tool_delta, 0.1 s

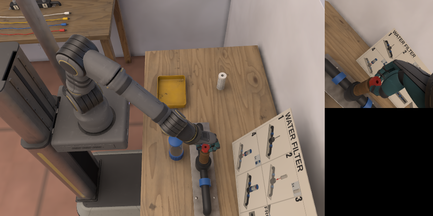R 91 875 417, -1 100 -1, 100 1 1, 20, tips 13 23 104, 17 56 105, 3 55 105. Base. Camera 1053, -5 83 55, 100 6 0

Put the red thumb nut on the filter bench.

R501500499499500437485t502520494i500486496m501492498 B500500500
